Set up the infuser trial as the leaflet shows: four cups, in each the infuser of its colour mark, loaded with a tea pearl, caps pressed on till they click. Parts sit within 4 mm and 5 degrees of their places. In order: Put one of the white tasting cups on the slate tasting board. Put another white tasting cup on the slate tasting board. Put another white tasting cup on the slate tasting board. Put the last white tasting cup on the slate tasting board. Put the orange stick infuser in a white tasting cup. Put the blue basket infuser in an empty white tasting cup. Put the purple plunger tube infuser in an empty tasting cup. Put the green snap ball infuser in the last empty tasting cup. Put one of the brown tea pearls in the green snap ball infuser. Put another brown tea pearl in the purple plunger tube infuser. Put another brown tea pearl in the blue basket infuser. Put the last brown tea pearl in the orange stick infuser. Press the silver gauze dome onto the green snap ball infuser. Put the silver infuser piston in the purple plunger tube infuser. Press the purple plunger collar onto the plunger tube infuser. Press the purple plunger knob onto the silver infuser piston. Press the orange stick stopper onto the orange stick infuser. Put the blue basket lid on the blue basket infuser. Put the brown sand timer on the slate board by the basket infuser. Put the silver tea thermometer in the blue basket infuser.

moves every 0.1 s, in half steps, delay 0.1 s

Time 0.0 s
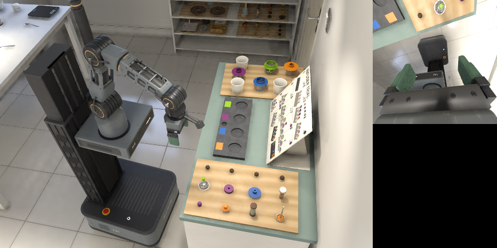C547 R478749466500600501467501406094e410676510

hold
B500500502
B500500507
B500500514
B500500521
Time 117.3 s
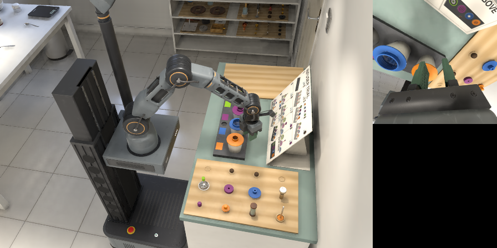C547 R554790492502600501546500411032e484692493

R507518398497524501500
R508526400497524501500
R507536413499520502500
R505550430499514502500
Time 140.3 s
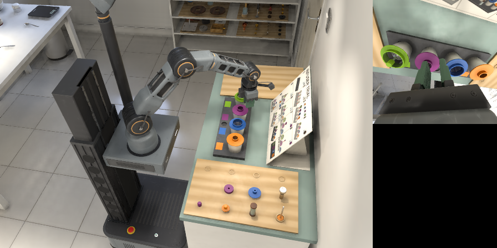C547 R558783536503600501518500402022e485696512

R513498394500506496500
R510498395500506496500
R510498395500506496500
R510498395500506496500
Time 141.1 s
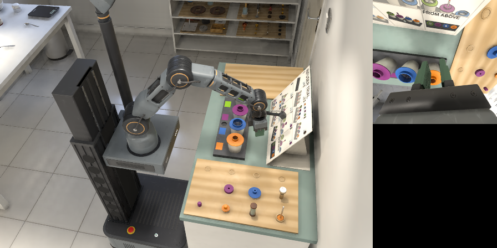C547 R563782490510599501509500400022e484693493

R510498395498506495500
R510498395500506496500
R512498396500506496500
R510500395500506496500
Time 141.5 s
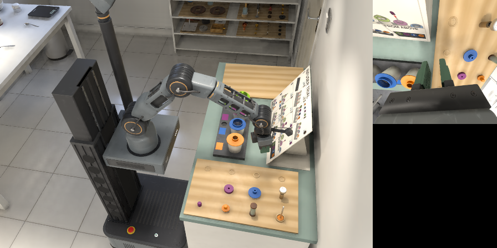C547 R566782466514599501504500400022e485695483

R510498395500506496500
R510498395498508495500
R512500396498508495500
R512500396500506496500
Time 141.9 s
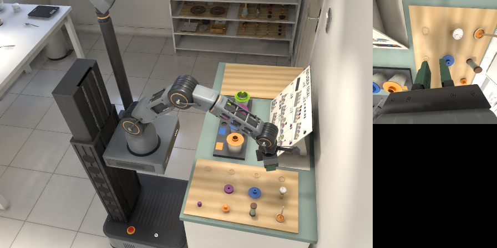C547 R568782443517599500499500400022e488700473

R510500395500504496500
R510500397500504496500
R509504403
R508514414498502499500
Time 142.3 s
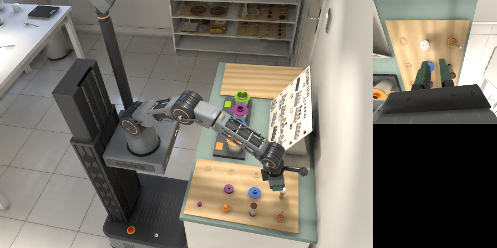C547 R571782423520598500496500400022e491710461

R506528439
R503536464
R502524486
hold
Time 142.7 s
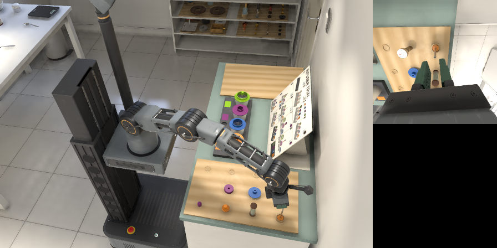C547 R572787406520598499495500400022e493724454

hold
hold
hold
R513508501
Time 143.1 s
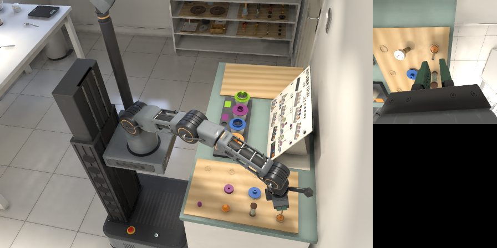C547 R572788406521598499495500400022e494724453

R525520503
R519542502
R506556501
R500552500
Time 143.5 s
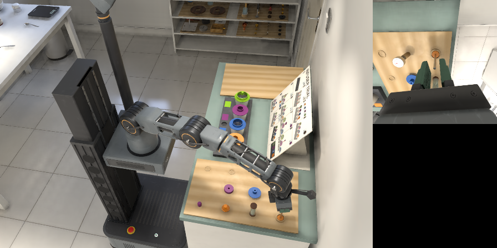C547 R576794406520598499495500400022e496731453

R502540501
R500520500
R500506500
hold
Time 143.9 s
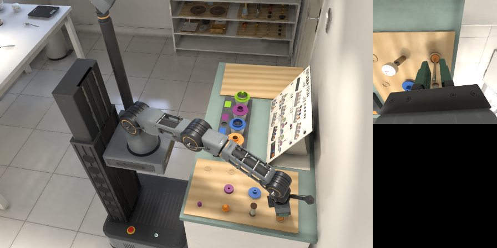C547 R576801406520598499495500400022e497735453

R500500500500500500478
hold
hold
hold
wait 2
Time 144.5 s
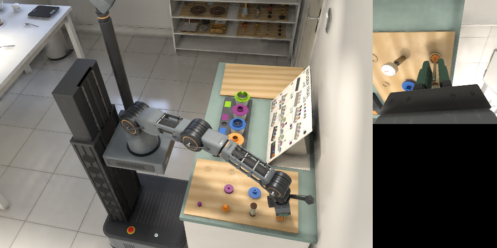C547 R576801406521598499495500400013e497735453

hold
hold
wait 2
R499472502
R499444506
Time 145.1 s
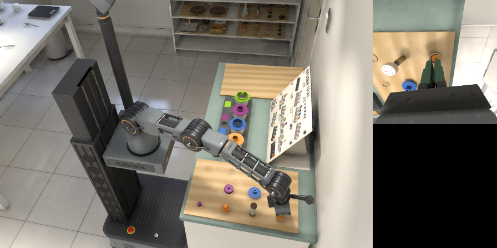C547 R576801406521598499495500400005e497735453

R497422521
R493416539500498500500
R489420559
R485434577500498500500
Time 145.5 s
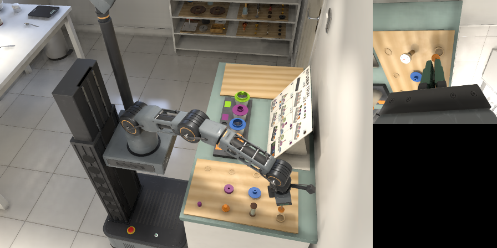C547 R575786410521598499495500400005e494723456

R483452591502496501500
R482466597502496501500
R480480601502496501500
R481488604500494500500
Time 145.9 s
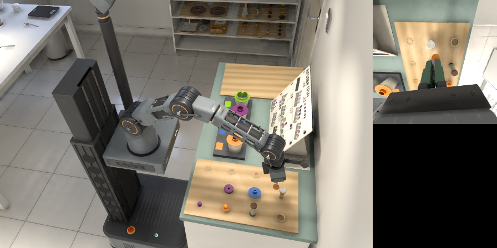C547 R571775429521598499497500400005e488704467

R481492604
R481496604502496501500
R481498604502496501500
R481498605500496500500
